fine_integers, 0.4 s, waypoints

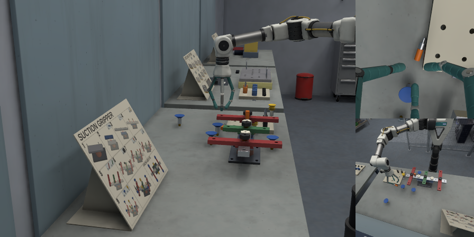R 594 -408 112, 0 0 -100, -92 40 0, 39, tips 0 -26 199, 22 13 199, -23 13 199. Base. Camera 455 1519 603, 17 -95 -27, -98 -18 0
59422,-40817,11215,17224,-26272,-84,3947,0,-2619,19924,2236,1305,19913,-2264,1342,19911,0,0,0

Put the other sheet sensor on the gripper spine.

59760,-41569,6615,12928,-28724,61,3957,0,-2623,19921,2238,1318,19907,-2270,1352,19905,6,33,0
